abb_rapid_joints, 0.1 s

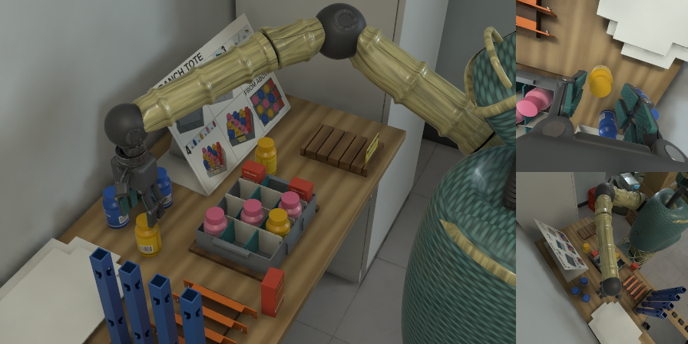R joints 117 -8 71 73 -57 -79 -31, 698 326 130, 0 -1 -100, 97 24 0, 60. Torso joints 466. Base. Camera -201 927 1187, 50 -54 -67, -74 -67 -1
MoveAbsJ [117.4,-7.8,71.1,73.2,-56.9,-78.7,-30.7], vmax, fine, tool0;
g_MoveTo 60.2;
Set_torso [465.7];
Set_base [0.0,0.0,0.0];

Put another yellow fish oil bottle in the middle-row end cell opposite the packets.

MoveAbsJ [117.2,-7.8,70.7,73.6,-57.0,-78.1,-30.5], vmax, fine, tool0;
Set_base [0.1,0.0,0.0];
